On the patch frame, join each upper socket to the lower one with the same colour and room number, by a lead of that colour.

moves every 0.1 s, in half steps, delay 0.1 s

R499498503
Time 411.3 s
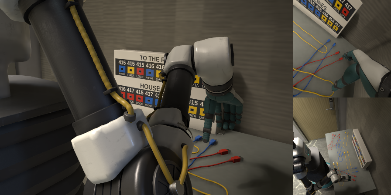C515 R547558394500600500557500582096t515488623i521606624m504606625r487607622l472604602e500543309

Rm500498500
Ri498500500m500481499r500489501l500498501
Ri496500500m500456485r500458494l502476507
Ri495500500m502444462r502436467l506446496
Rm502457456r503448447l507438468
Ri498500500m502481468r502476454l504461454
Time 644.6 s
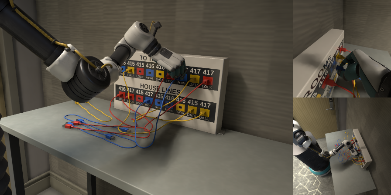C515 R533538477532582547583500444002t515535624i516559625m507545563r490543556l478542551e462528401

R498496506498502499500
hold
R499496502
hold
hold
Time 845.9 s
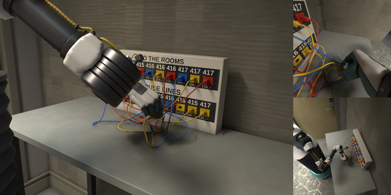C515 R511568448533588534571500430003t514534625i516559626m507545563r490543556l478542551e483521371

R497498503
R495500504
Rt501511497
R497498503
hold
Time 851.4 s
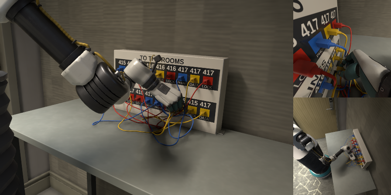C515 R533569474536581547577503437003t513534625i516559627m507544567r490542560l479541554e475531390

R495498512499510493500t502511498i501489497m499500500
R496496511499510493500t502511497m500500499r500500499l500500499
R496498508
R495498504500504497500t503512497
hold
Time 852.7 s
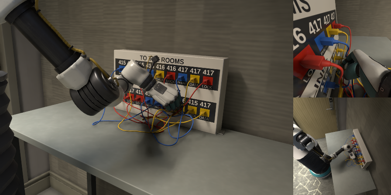C515 R532569476543579544572499431002t513534625i516559627m507544566r490541559l479541553e469535396

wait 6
R498496504500498500500
R498496507500496500500
R499496508
R501496507
R502496506
R502498506
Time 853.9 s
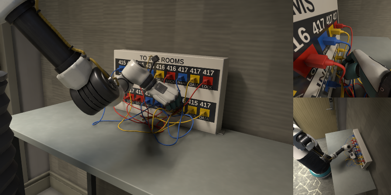C515 R533569478542579545573499432002t513534625i516559627m507544566r490541559l479541553e469535397

R502498506
R502498506
Rt503513497i502487496m500501499r499501499l500501499
Rt503515496i502485495m500501498r499501498l500501498
Rt504516495i503484494
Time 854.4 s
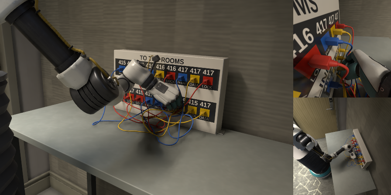C515 R533569479543579545573499432002t513534625i516559627m507544566r490542559l478541553e468535399

Rt504518495i503482494m500500498r500501498
Rt504519494i503481493
Rt504520494i503480493l500500499
R499498506m500500499
R503498510
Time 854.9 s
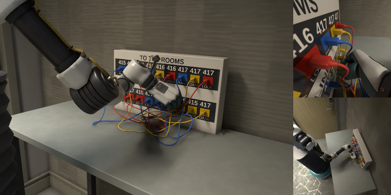C515 R533569479542579545573499432002t512534625i516558627m507545564r490543556l478542551e468535399

R504498515
R507498518
R506500516
R504498515501498502500
R503500513
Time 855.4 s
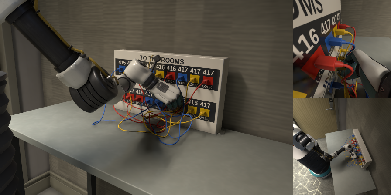C515 R534569480543579544573499432001t510536625i515559627m507545563r490543556l478541551e468535401

hold
hold
hold
R500500510
R498500507t506512496i503485495m500500502r500499502l501500501
R493502498t505501498i501496497m500500504r500496504l501498505
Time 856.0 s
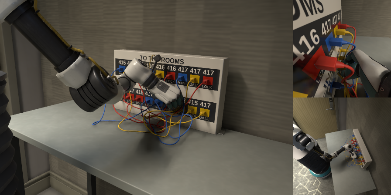C515 R534569480542579545573499432001t510536625i515560627m507545563r490543556l478541551e468534402

R487504487t505494499i500504498m499499509r500498508
R485504479t504493499i499505498m500499505r500499507l501498507
R483502473t502494500i499505499m500500503r500500505
R488498479i499504500m500500502
Rt500499500i499503500r500500501
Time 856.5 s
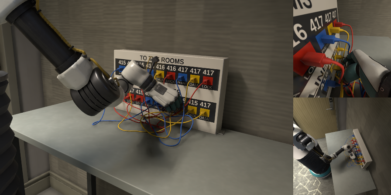C515 R532570477542579545574500433010t515529624i515564625m507544570r490540565l479539559e469535396

Rr500500501
Rm500500502
Rt500501500
R497496500
Ri500500501m500500501
Ri500499501
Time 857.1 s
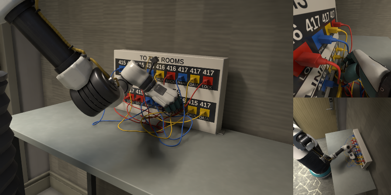C515 R532570476542579545574500433011t516529624i515566625m507544574r490540566l479539559e470535394

hold
Ri500498500
hold
R497498500
R496498501
R494498502
hold
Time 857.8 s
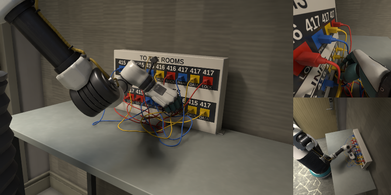C515 R531570476542579545574500433010t516529624i515565626m507544574r490540566l479539559e469535394

hold
Ri500500499
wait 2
R497496500t499503500i500497500
hold
Rt500503501
Rt500503501i500497501
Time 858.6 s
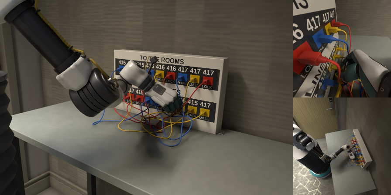C515 R531570476542579545574500433006t515532624i515562625m507544574r490540566l479539559e469535394

Rt500504500i500497500
Rt500505500i500496501
Rt500506500i501494500
Rt500505500
Rt500506500i501495500
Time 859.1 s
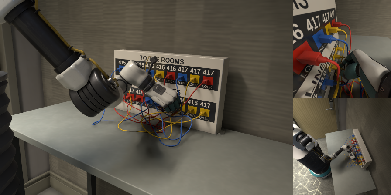C515 R531570476542579545574500433000t515537625i516557626m507544574r490540566l479539559e469535394

Rt501507498i501492498
Rt502516494i503483494m500500497r500500497l500501498
Rt502523491i504475490l500500497
R501498502t502521492i503478491m500500497r500500497
R506496501t502523491i503477490m500500497r500500497l501500498
